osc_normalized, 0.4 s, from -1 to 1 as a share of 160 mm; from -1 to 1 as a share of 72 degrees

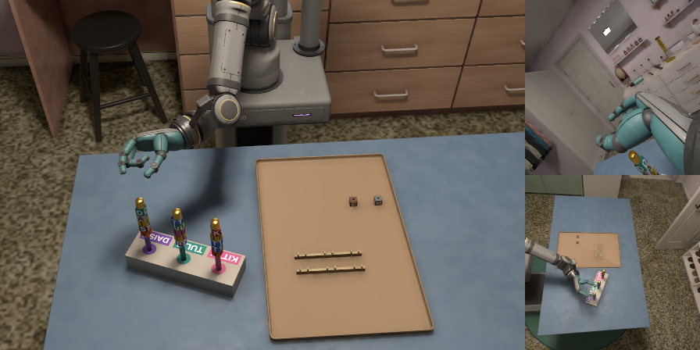R 601 -241 1094, 96 -26 -5, -26 -96 0, 18, tips 13 18 105, 13 61 105, 6 36 62. Base. Camera 1371 -81 1852, -70 5 -71, 8 100 0

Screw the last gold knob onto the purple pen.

[-0.002, -0.003, -0.154, 0.000, 0.000, 0.000, 0.54, 0.000, 0.000, 0.000, 0.000, 0.000, 0.000, 0.000, 0.000, 0.000, 0.000, 0.000, 0.000]
